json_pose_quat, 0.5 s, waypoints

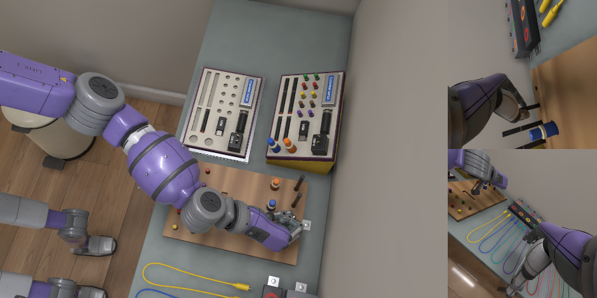R 362 -192 130, -10 0 -99, 99 0 -10, 96, tips 15 -12 123, 21 106 124, 4 106 125, -13 107 122. L 691 78 41, 62 54 -57, -66 75 0, 0, tips 15 -35 125, 16 -57 126, 7 -43 74, -10 -40 66. Base. Camera 572 -119 914, -4 37 -93, 100 7 -2
{"right": {"position": [0.362, -0.192, 0.130], "rotation": [0.035, -0.706, -0.706, 0.037], "gripper": 0.096, "thumb": [0.015, -0.012, 0.123], "index": [0.021, 0.106, 0.124], "middle": [0.004, 0.106, 0.125], "ring": [-0.013, 0.107, 0.122]}, "left": {"position": [0.691, 0.078, 0.041], "rotation": [0.433, -0.311, 0.830, 0.164], "gripper": 0.000, "thumb": [0.015, -0.035, 0.125], "index": [0.016, -0.057, 0.126], "middle": [0.007, -0.043, 0.074], "ring": [-0.010, -0.040, 0.066]}, "base": [0.000, 0.000, 0.000]}

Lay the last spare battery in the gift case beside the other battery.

{"right": {"position": [0.361, -0.192, 0.130]}, "left": {"position": [0.688, 0.082, 0.070], "rotation": [0.412, -0.326, 0.836, 0.162], "thumb": [0.016, -0.047, 0.121], "index": [0.018, -0.045, 0.122], "middle": [0.007, -0.043, 0.071], "ring": [-0.010, -0.040, 0.063]}}
